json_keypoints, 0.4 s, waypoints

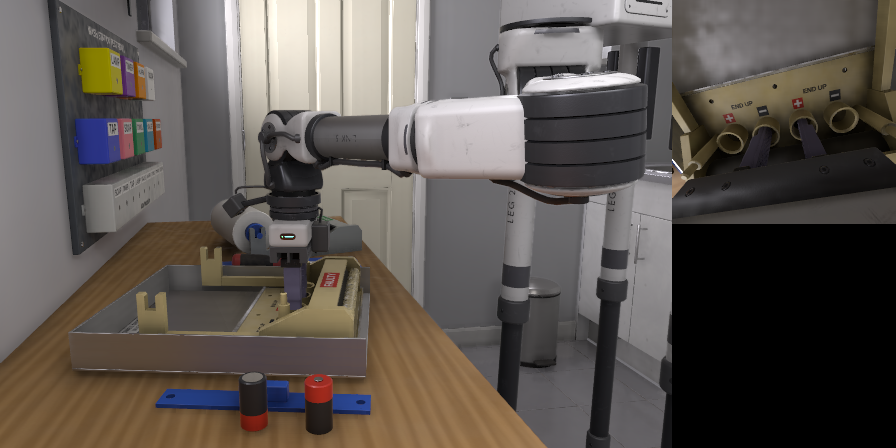R 585 -88 34, 0 0 -100, -52 -85 1, 37. Base. Camera 861 564 278, -45 -87 -19, -89 46 -1
{"arm": {"points": [585.2, -87.7, 154.1, 599.6, -64.1, 33.9, 570.0, -112.4, 34.2]}, "base": [0.0, 0.0, 0.000]}

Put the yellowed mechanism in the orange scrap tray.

{"arm": {"points": [584.9, -87.9, 153.9, 589.7, -80.0, 33.9, 579.2, -97.0, 34.0]}}
